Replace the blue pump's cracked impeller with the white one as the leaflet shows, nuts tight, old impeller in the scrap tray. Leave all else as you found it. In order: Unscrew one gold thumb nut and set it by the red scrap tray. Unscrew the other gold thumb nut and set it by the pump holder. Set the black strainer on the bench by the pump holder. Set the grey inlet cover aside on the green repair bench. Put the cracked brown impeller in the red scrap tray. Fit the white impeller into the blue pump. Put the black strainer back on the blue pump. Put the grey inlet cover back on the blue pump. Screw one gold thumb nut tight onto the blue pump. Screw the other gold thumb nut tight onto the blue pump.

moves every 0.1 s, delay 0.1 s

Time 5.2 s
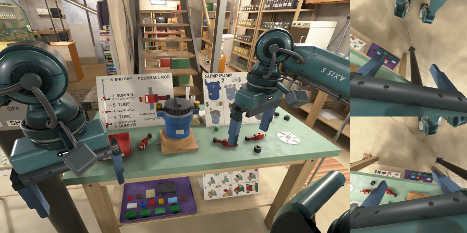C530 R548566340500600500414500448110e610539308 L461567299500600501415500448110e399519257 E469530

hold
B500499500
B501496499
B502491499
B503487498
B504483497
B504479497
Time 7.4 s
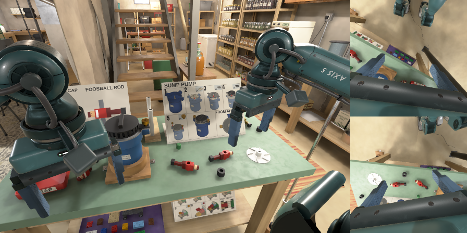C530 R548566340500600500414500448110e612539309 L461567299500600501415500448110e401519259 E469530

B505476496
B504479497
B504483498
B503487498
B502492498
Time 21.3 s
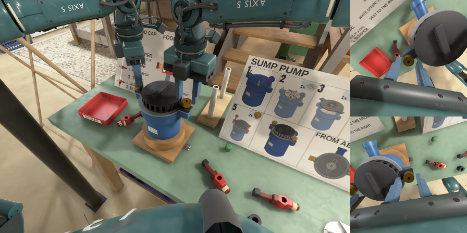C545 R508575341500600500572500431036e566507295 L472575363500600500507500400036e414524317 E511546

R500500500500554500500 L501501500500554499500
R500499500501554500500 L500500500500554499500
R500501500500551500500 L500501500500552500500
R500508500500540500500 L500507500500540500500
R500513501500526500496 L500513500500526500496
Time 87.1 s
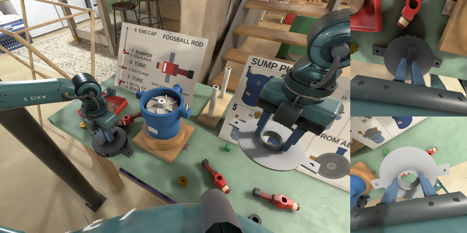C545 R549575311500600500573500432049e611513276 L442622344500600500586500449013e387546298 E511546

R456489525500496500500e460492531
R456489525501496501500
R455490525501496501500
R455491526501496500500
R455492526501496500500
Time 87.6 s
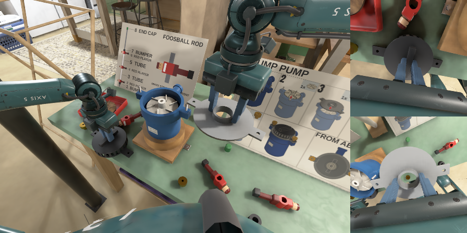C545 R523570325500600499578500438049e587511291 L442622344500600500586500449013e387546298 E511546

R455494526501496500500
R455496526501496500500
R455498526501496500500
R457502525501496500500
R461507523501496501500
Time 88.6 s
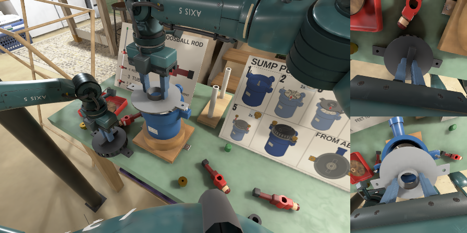C545 R487574345500600500586500449049e546520299 L442622344500600500586500449013e387546298 E511546

hold
R505501508
R508502515
R508503515
R507504511
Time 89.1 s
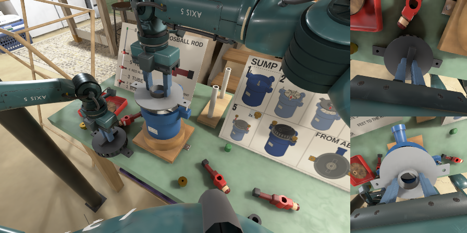C545 R489575350500600500586500449049e545521299 L442622344500600500586500449013e387546298 E511546

R504503506
R501503502
R500506500
R500509500
R500507500
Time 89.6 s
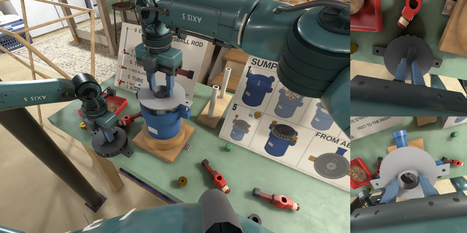C545 R490578352500600500586500449049e545523300 L442622344500600500586500449013e387546298 E511546

hold
hold
hold
R500506501
R500511501
R500511501
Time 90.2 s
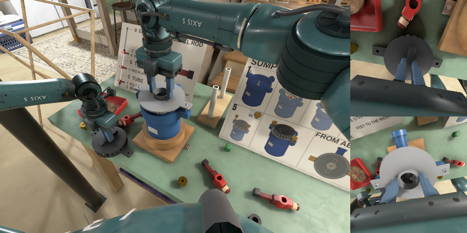C545 R490581352500600500586500449049e545525300 L442622344500600500586500449013e387546298 E511546

R500507501
R500503501501500500500
R501502501501500500521
hold
R500501500500500500500
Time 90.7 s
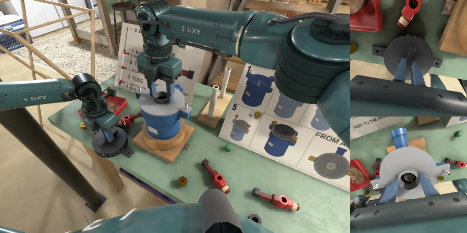C545 R490583352500600500586501449060e545526300 L442622344500600500586500449013e387546298 E511546

hold
hold
hold
R500489500
R501478498500499500476 L500498500
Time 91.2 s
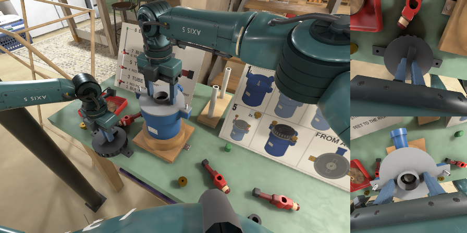C545 R490581352500600500586500449070e545525300 L442622344500600500586500449013e387546298 E511546

R504475489500493500500 L500488500
R508478478500487500500 L500476500
R512492468500484500500 L501464500
R514507462499483500500 L502455501
R514517461499483500500 L504451501
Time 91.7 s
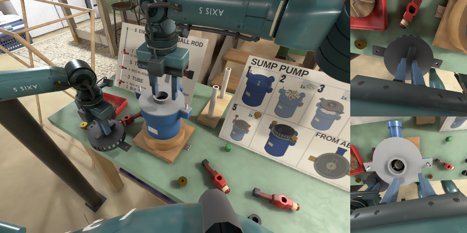C545 R495575339500600501595500470046e560518300 L442607345500600500586500449013e385542296 E511546

R513523462499483500500 L507451501
R513527464499483500500 L512451501e507483508
R512528466499483500500 L517453501e510482511
R512531468499483500500 L523456501e515482515
R511533470499483500500 L527459501e518485517
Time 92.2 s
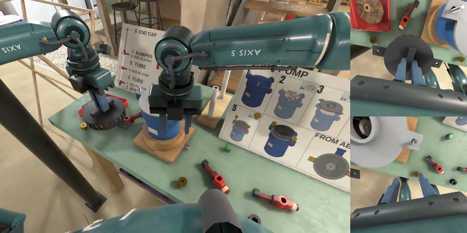C545 R502589320500600501600500503046e574522299 L450581345500600500586500449013e389533301 E511546

R510534472499483500500e510512500 L533462502500499500500
R509535475500483500500 L538468502
R507536481500483500500 L543475502
R505534486500483500500 L546482502
R503530491500483500500 L546491502500500500500
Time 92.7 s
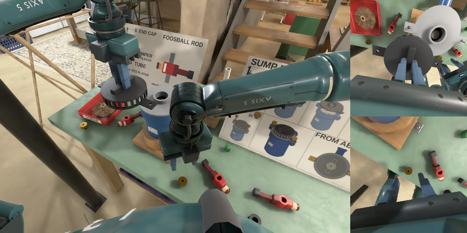C545 R506609308500600500594500535046e577530300 L472564346500600500586500450013e406525313 E511546

R502523495500484500500 L543500502
R501512499500491500500 L532509502
L520514501
R500500500500500500500 L509510500
hold
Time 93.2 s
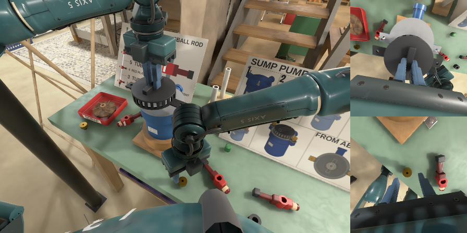C545 R507615306500600500587500548046e577534300 L487568346500600500586500450013e418525319 E511546

L500500500
hold
L500500501
L504501508
L508502514
L508504515
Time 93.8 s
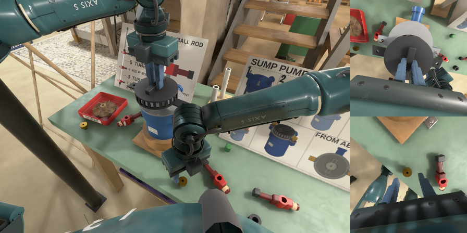C545 R507615306500600500588500548046e577534300 L489569350500600500586500450013e421526320 E511546

L506504512
L503503506
L501503502
L500507500
L500510499
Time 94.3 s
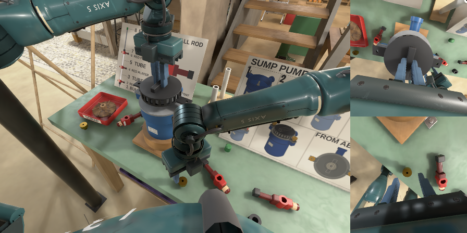C545 R507615306500600500588500548046e577534300 L490571353500600500586500449013e423527321 E511546

L500508500
hold
hold
L498505499499497499500
L497504498499496499500
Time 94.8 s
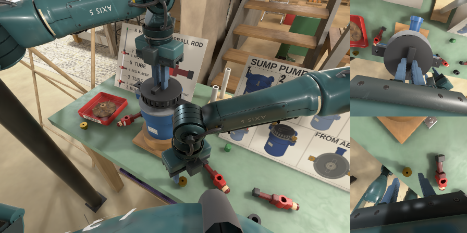C545 R507615306500600500588500548046e577534300 L490572353499600501587501450013e423527321 E511546

L498503498499496499500
L499499499500498500500
L500499501500500500500
L500499502499503501500
L501499503500505501500
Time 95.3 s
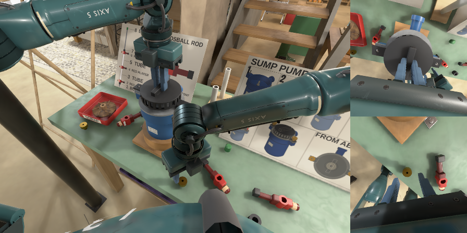C545 R507615306500600500588500548046e577534300 L490573353500600500587500450013e423528321 E511546

L502500503500505500500
hold
hold
L501500502502501499500
L500500501502499499500
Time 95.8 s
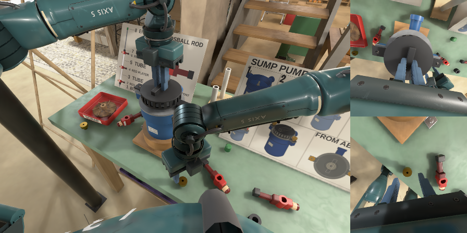C545 R507615306500600500588500548046e577534300 L490573353499600499586500449013e424528321 E511546

hold
hold
R498508500 L500503500
R497517499 L501507500
R498523499 L501508500
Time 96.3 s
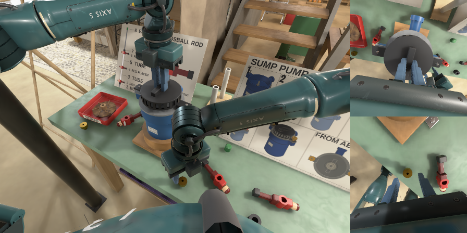C545 R506619306500600500588500548046e576536300 L490575353500600500586500449013e423529321 E511546

R499523500 L501506500
R499518500
R500513500 L500502500
R501507500
hold
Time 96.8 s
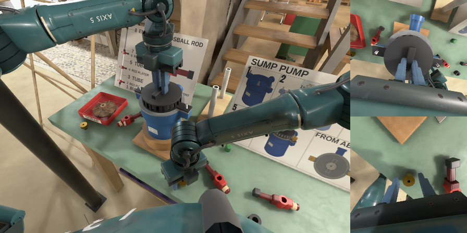C545 R506628306500600500588500548046e574542301 L491576353500600500586500449013e423529321 E511546

R500500500
R500500500500500500460 L500502500500500501521
R500500500500500500460
R500500500500500500460
R500500500500500500467
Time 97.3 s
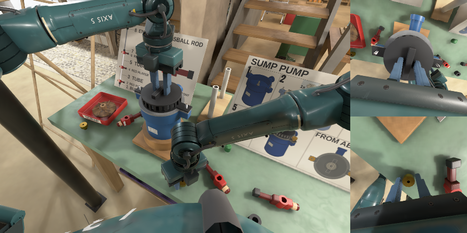C545 R506628306500600500588500548027e574542301 L491576353500600500586500449034e423529321 E511546

hold
hold
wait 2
R500488500 L500487500
R500476501500499500500 L496476501500499500512e498485497
R500468502500495500500 L481476502500495500500
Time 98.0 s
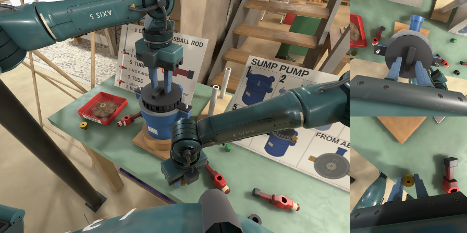C545 R506622306500600500587500549027e575538301 L490571353500600500587500450040e423526321 E511546

R500464503500491500500 L463484504500490500500
R501463507499487499500 L453497505500489500500
R502465511499484499500 L449508506500489500500
R503467516500483500500e503482497 L449515506500489500500
R503469518500483500500e505482496 L450519505500489500500
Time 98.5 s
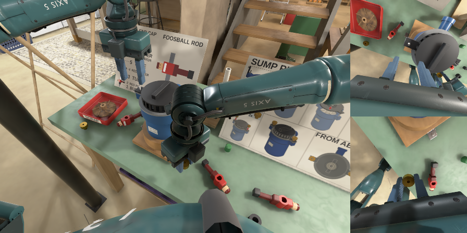C545 R507603311500600500572500570027e578528299 L465571355500600500595500468046e405528312 E511546

R503470519500483500500 L452521505500489500500
R504471520500483500500 L453523505499489500500
R505471521500483500500 L453525505500488501500
R504472522500483500500 L454527505500488501500
R504473523500483500500 L455529505500489500500
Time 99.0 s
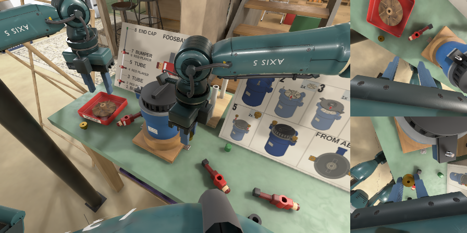C545 R509586322500600500546500589027e579521298 L439584358500600500599500490046e390534301 E511546

R504474524500482500500 L457530505500489500500
R505475525501482500500 L459533505500489500500
R505477525501483500500 L462535504500489500500e489506489
R505481524500483500500 L466537503501489501500
R504486521500483500500 L472538503501489501500
